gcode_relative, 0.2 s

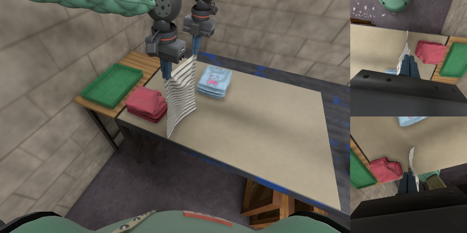R 752 -84 1182, -5 5 -100, -48 -88 -2, 1. L 572 29 1196, 0 0 -100, 52 85 0, 2. Base. Head 0 52. Camera 142 0 1520, 61 0 -79, 0 -100 0

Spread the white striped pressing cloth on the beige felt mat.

T1 G91 G1 X7.4 Y11.1 Z1.3 A-1.4 B-1.0 C2.0 S0.0
T2 G91 G1 X-1.6 Y1.1 Z-5.0 A0.0 B0.0 C3.2 S0.0
